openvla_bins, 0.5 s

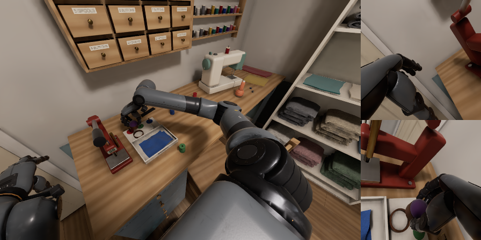R -254 18 649, -1 72 69, -100 3 -4, 39, tips 17 19 124, 26 74 125, 6 74 125, -14 68 121. L -434 180 390, -28 43 86, 59 78 -20, 96, tips 17 13 122, 29 -106 123, 6 -107 125, -18 -107 121. Base. Head -41 43. Camera 555, 0 -73 -69

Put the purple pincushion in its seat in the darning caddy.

136 151 142 128 124 124 65 128 128 128 128 128 128 128 128 128 128 128 128 128 128 128 128 128 128 255 128 128 128 128 128 128 128 128 128 128 128 128 128 128 128 128 128
